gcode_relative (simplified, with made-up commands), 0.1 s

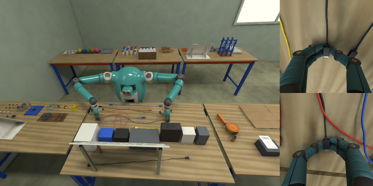R 362 -320 877, 1 -2 -100, 97 23 1, 16, tips 0 -17 146, 12 16 147, -12 16 147. L 372 417 877, 1 6 -100, -100 -10 -2, 17, tips 0 18 145, 12 -16 147, -12 -16 147. Base. Camera 1285 230 1966, -78 -7 -63, -5 100 -4

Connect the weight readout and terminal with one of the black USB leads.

T1 G91 G1 X0.2 Y0.3 Z0.7 A0.0 B0.0 C0.0 S0.0
T1 M100 (thumb) 0.0 12.1 -6.4
T1 M100 (index) 0.0 -10.2 -4.4
T1 M100 (middle) 0.0 -9.6 -3.9
T2 G91 G1 X0.0 Y0.1 Z0.6 A0.0 B0.0 C0.0 S0.0
T2 M100 (thumb) 0.0 -12.6 -7.4
T2 M100 (index) 0.0 9.8 -5.0
T2 M100 (middle) 0.0 9.9 -5.4
